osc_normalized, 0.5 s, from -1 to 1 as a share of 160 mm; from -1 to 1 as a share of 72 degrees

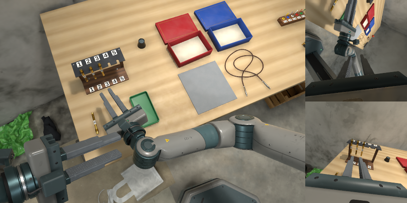R 783 -264 103, 82 -48 -31, -51 -86 0, 20. L 638 -109 301, -53 -71 -46, 34 -68 66, 34. Camera 549 -82 782, 11 -32 -94, -90 -44 4

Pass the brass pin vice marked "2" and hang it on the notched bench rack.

done
